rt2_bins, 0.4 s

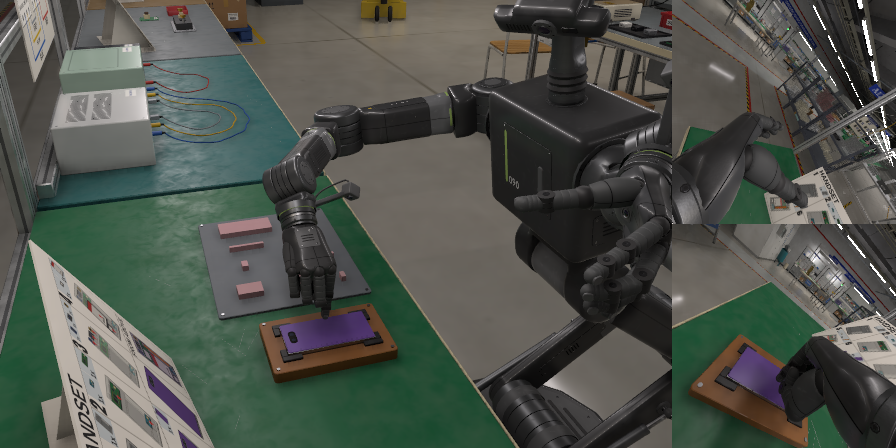R 530 112 56, 1 24 -97, 1 97 24, 0, tips 21 44 80, 17 50 125, 6 43 74, -10 40 66, -23 39 60. L 417 496 381, 99 -6 -15, -4 -99 11, 96, tips 15 12 123, 21 -106 124, 4 -106 125, -13 -107 122, -28 -104 102. Base. Camera 752 903 665, -26 -84 -48, -96 30 0

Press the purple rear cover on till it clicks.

0 121 93 137 175 127 106 255 128 128 128 129 126 127 128 128 128 128 128 128 128 128 128 128 128 128 128 128 128 0 128 128 128 128 128 128 128 128 128 128 128 128 128 128 128 128 128 128
